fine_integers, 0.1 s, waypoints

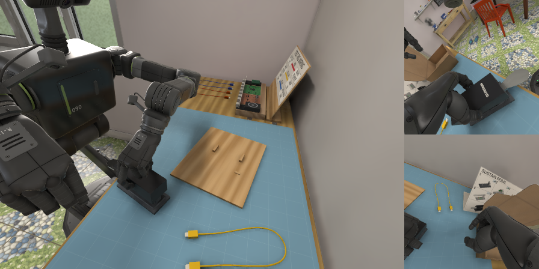R 476 -304 226, 1 10 -99, 98 -22 -2, 9, tips 15 30 124, 15 64 125, 6 43 74, -10 40 66, -21 39 59. L 441 -141 80, 2 0 -100, 18 98 0, 51, tips 15 -11 125, 24 -78 125, 7 -78 126, -10 -43 56, -22 -42 51. Base. Camera 725 -391 495, -30 73 -61, 91 42 5
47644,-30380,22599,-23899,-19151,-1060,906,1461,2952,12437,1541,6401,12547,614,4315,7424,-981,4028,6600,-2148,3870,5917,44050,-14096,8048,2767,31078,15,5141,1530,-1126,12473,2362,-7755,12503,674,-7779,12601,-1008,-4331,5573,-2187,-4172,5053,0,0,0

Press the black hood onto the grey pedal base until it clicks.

47638,-30375,22599,-23938,-19202,-1170,816,1439,3015,12437,1493,6314,12555,577,4389,7374,-984,4035,6616,-2116,3853,5871,44056,-14002,5739,2484,31076,-125,3685,1951,-5542,11168,2129,-5362,11849,533,-5681,11962,-1020,-4356,5553,-2148,-4173,5051,-30,-80,-3
